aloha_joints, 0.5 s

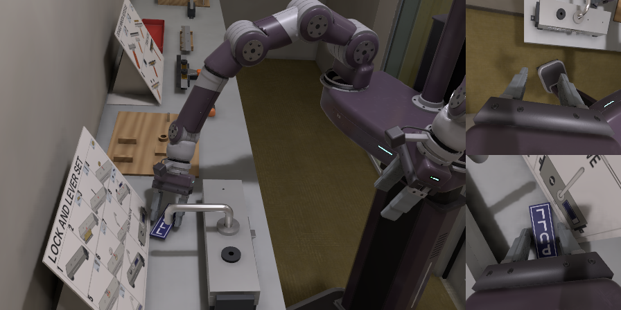R joints 11 64 33 59 77 25 52, 575 -192 21, 36 35 -86, 70 -71 1, 54. L joints 28 -4 18 124 31 43 98, 348 253 345, 22 -29 -93, -53 -84 14, 60. Torso joints 855. Base. Camera 969 685 879, -46 -69 -56, -86 50 8
[0.496, -0.062, 0.309, 2.158, 0.545, 0.755, 1.704, 0.63, 0.187, 1.110, 0.578, 1.024, 1.351, 0.439, 0.916, 0.58, 0.855, 0.000, 0.000, 0.000]

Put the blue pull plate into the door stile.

[0.496, -0.062, 0.309, 2.159, 0.545, 0.755, 1.704, 0.63, 0.188, 1.109, 0.577, 1.027, 1.347, 0.439, 0.919, 0.33, 0.855, 0.000, 0.000, 0.000]
